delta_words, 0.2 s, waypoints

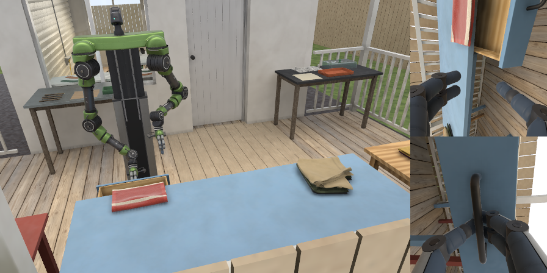R -509 1144 1593, 24 11 -97, 3 -99 -11, 0, tips 0 -3 143, 12 1 145, -12 1 145. L -318 950 1698, 21 53 -82, -13 85 51, 50, tips 0 34 146, 12 -33 147, -12 -33 147. Base. Camera 1857, -2 45 89, 100 4 0

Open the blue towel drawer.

R left 3 up 1 away 9 open 1t500521487i500484491m500483491 L right 0 tipaway 0 close 1t500500500i500500500m500500500 B500500500
